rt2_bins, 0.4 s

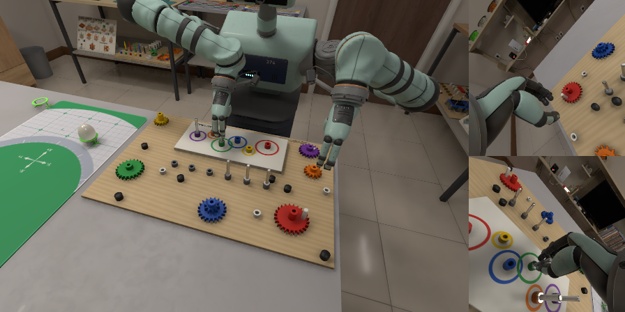R 552 -30 64, 0 -1 -100, 100 0 0, 2, tips 13 31 104, 20 46 105, 6 45 105. L 660 231 141, 0 0 -100, -100 0 0, 22, tips 13 -22 104, 20 -57 105, 5 -56 105. Base. Camera 1075 151 482, -71 -19 -67, -29 96 3

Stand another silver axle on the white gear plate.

0 128 128 128 128 128 128 246 128 126 128 128 130 128 128 130 128 128 128 128 128 128 128 184 128 128 128 128 128 128 128 128 128 128 128 128
